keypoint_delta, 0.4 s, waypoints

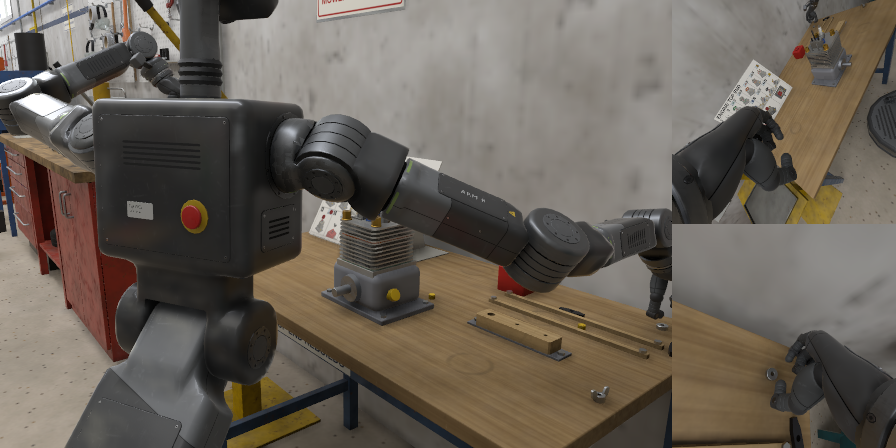R 639 448 1014, 0 100 0, 93 0 37, 18, tips 17 24 107, 17 70 107, 7 43 74, -10 40 66, -22 39 60. L -362 119 1396, -1 100 0, -100 -1 -7, 12, tips 17 -28 106, 17 -67 108, 6 -43 74, -10 -40 66, -21 -39 59. Base. Camera 1233, 0 24 97, 100 1 0

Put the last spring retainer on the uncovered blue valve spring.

R494530504494499496503499499t500499500i500499500m500500500r500500500l501500499 L500500500496500500504500501t500500500i500501500m500500500r500500499l500500500 B500500500
